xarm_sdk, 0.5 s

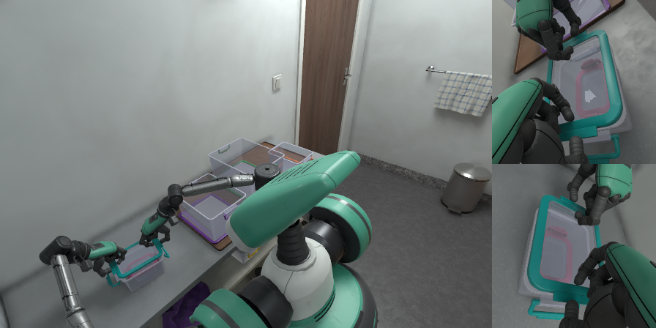R 582 116 101, 0 0 -100, 48 88 0, 11, tips 17 29 106, 17 66 108, 6 44 65, -10 41 58, -21 41 52. L 605 270 99, 0 0 -100, -21 98 0, 10, tips 17 -29 106, 18 -65 108, 6 -44 64, -10 -41 57, -22 -41 52. Base. Camera -157 349 866, 61 -59 -54, -72 -69 -6
right.set_servo_cartesian([581.6, 116.4, 100.5, -179.8, 0.0, 151.5])
right.set_gripper_position(95)
right.move_thumb(16.6, 29.0, 105.7)
right.move_index(17.4, 65.9, 108.1)
right.move_middle(6.3, 43.6, 64.6)
right.move_ring(-10.1, 40.5, 57.8)
right.move_little(-21.5, 40.7, 52.5)
left.set_servo_cartesian([605.3, 270.2, 98.9, -179.8, -0.3, -168.0])
left.set_gripper_position(93)
left.move_thumb(16.9, -29.0, 105.9)
left.move_index(17.8, -65.3, 108.1)
left.move_middle(6.4, -43.7, 64.1)
left.move_ring(-10.2, -40.9, 57.2)
left.move_little(-21.5, -40.8, 52.0)
base.move(0.0, 0.0, 0.0)

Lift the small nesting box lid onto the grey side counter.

right.set_servo_cartesian([581.2, 115.4, 112.2, -179.8, 0.0, 151.3])
right.set_gripper_position(0)
right.move_thumb(18.5, 34.0, 104.7)
right.move_index(19.0, 57.5, 104.5)
right.move_middle(6.3, 44.6, 62.8)
right.move_ring(-10.0, 41.8, 56.4)
right.move_little(-21.3, 41.2, 51.4)
left.set_servo_cartesian([605.8, 271.3, 110.5, -179.8, -0.3, -167.8])
left.set_gripper_position(0)
left.move_thumb(17.8, -33.1, 104.8)
left.move_index(18.9, -57.5, 103.9)
left.move_middle(6.3, -44.2, 62.9)
left.move_ring(-10.1, -42.7, 56.0)
left.move_little(-21.1, -41.0, 51.3)
base.move(0.1, -0.1, 0.0)
